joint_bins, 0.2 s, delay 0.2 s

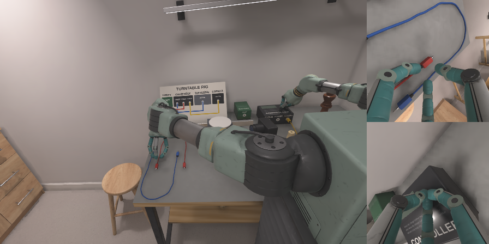R joints 81 16 -83 42 87 -57 -150, 798 -157 85, 59 15 -79, -77 -20 -61, 0, tips 0 -6 147, 5 2 146, -5 3 146. L joints 85 50 -109 42 144 -135 45, 420 572 50, -58 10 -81, -81 -9 58, 28, tips 0 22 147, 19 -11 146, -19 -11 147. Torso joints 330. Base. Camera -232 342 629, 85 11 -51, 6 -99 -10

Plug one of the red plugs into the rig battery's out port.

128 128 128 128 128 128 128 59 128 128 128 128 128 128 128 128 128 123 133 130 136 121 137 126 50 128 128 128 128 128 128 128 128 128 128 128 128 128
